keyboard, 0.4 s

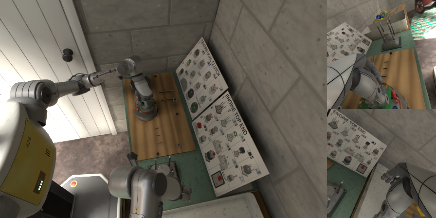R 30 730 168, 0 100 0, 100 0 7, 104, tips 9 -10 133, 25 112 135, 7 113 135, -11 113 131. L -96 917 665, -10 99 -11, -66 2 75, 0, tips 18 -39 123, 19 -63 124, 7 -47 74, -11 -45 65. Base. Camera 1041, 2 82 57, 100 -2 0

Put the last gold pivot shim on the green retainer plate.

L> f2
